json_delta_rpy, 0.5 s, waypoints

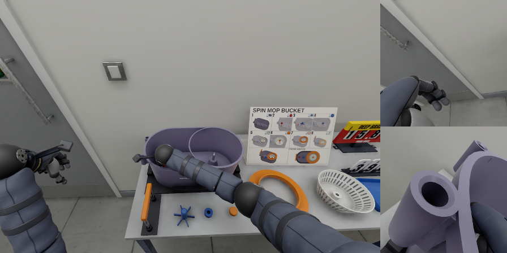R 607 83 38, -1 7 -100, 99 11 0, 7, tips 14 35 124, 24 56 125, 6 58 124, -10 43 56, -22 42 51. L 469 378 222, 0 -1 -100, -92 -39 0, 47, tips 15 -16 124, 24 -78 125, 6 -78 125, -10 -40 66, -21 -38 59. Base. Camera 134 -9 674, 76 -8 -65, -11 -99 0

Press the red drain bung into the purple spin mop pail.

{"right": {"position": {"x": 2.0, "y": -0.2, "z": 4.0}, "rotation": {"roll": 0.3, "pitch": -0.3, "yaw": 0.0}, "grip": 0.00, "thumb": {"thumb_x": 1.5, "thumb_y": 6.7, "thumb_z": -1.0}, "index": {"index_x": -0.7, "index_y": -2.1, "index_z": -0.6}, "middle": {"middle_x": 0.2, "middle_y": -2.4, "middle_z": -0.3}, "ring": {"ring_x": -0.1, "ring_y": 0.3, "ring_z": -0.2}, "little": {"little_x": 0.5, "little_y": -0.4, "little_z": 0.3}}, "left": {"rotation": {"roll": 0.0, "pitch": -0.1, "yaw": 0.2}, "grip": 0.50, "thumb": {"thumb_x": -0.7, "thumb_y": 0.4, "thumb_z": 0.0}, "index": {"index_x": 0.0, "index_y": -0.7, "index_z": 0.0}, "middle": {"middle_x": -0.1, "middle_y": -0.4, "middle_z": -0.3}, "ring": {"ring_x": -0.1, "ring_y": 0.1, "ring_z": -0.5}, "little": {"little_x": 0.7, "little_y": -0.2, "little_z": -0.4}}}
